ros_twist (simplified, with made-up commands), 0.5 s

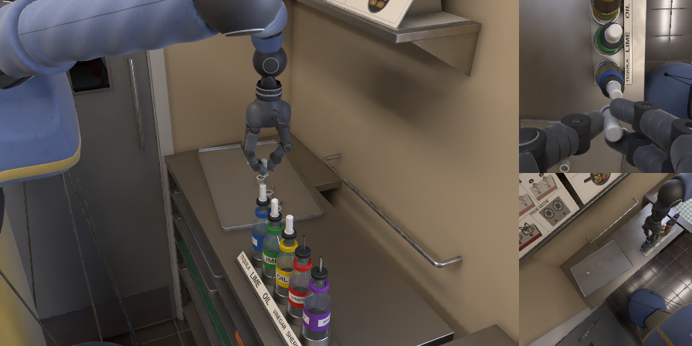R 597 -297 304, -3 1 -100, -100 6 3, 1, tips 0 -12 176, 15 13 178, -15 10 178. Base. Camera 197 -1327 919, 30 81 -50, 94 -35 0

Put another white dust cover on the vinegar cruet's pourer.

twist: {linear: {x: 0.000, y: -0.244, z: 0.000}, angular: {x: 0.01, y: 0.03, z: 0.01}}
gripper: {position: 0.000}
thumb: {thumb_x: 0.000, thumb_y: 0.000, thumb_z: 0.000}
index: {index_x: 0.000, index_y: 0.000, index_z: 0.000}
middle: {middle_x: 0.000, middle_y: 0.000, middle_z: 0.000}
cmd_vel: {linear: {x: 0.000, y: 0.000}, angular: {z: 0.000}}
